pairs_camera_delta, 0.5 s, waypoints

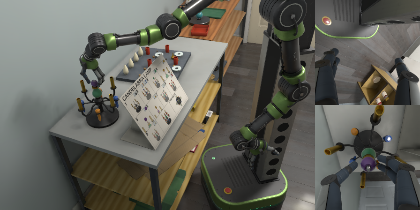R -320 -115 1463, 6 77 63, 92 20 -34, 46, tips 0 -32 146, 12 31 147, -12 31 147. L 550 282 1508, 45 65 61, 87 -46 -16, 126, tips 0 75 145, 12 -74 147, -12 -74 147. Base. Camera 1810, -7 -78 -62

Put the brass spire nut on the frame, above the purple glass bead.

R: position x=+13 y=-36 z=-3 rotation rx=+0.2 ry=+1.6 rz=+1.2 grip=+1 thumb thumb_x=+0 thumb_y=-1 thumb_z=+0 index index_x=+0 index_y=+1 index_z=+0 middle middle_x=+0 middle_y=+0 middle_z=+0 | L: position x=+0 y=+0 z=+0 rotation rx=-0.1 ry=+0.0 rz=+0.0 | base forward=+0 left=+0 turn_left=+0.0
